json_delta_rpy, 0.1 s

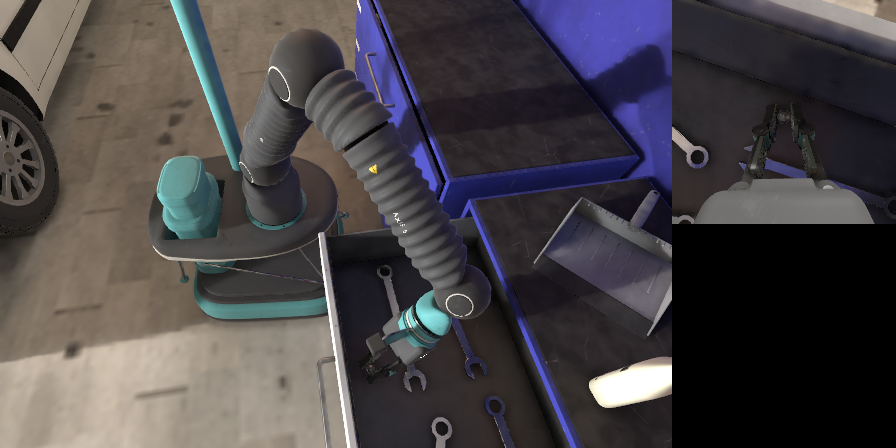R 276 -496 579, -53 -26 -81, -45 89 0, 17. Camera 215 -638 1272, 1 55 -84, 100 -5 -2

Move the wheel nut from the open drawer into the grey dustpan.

{"arm": {"position": {"x": 6.4, "y": 1.2, "z": 21.5}, "rotation": {"roll": -0.4, "pitch": 0.1, "yaw": 4.6}, "grip": 0.00}}
